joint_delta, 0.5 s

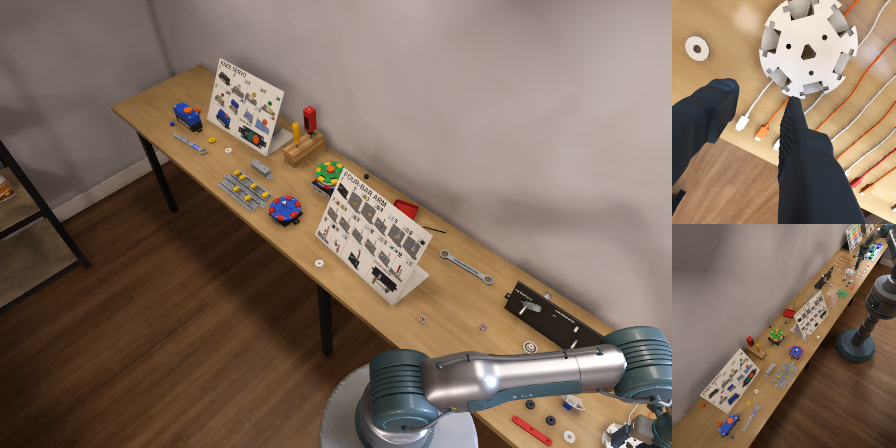R joints 100 67 78 0 34 116, -79 -635 939, 0 -1 -100, -59 -81 1, 40. Torso joints 427. Base. Camera -273 161 2235, 64 -10 -77, -16 -99 -1

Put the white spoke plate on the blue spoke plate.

R500500501499499501500 B482483500
